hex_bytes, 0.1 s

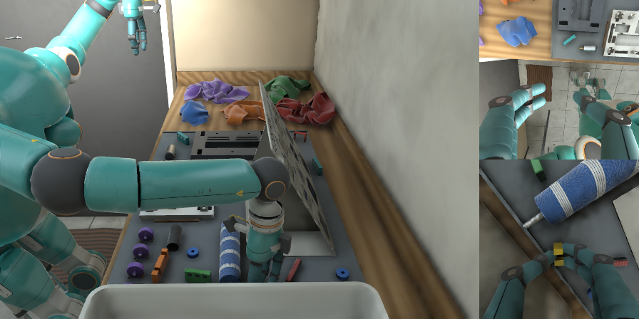R 43 567 527, -1 100 -1, 48 1 88, 8, tips 0 -13 145, 12 12 147, -12 12 146. L -316 286 1229, 0 100 0, 2 0 -100, 42, tips 0 30 145, 12 -29 146, -12 -29 146. Base. Camera 606, 0 49 87, 100 0 0

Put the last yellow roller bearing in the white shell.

85D84573F8008007D5FFF800800800800800800800800800800800800800800800AA1800800800800800800800800800800800800
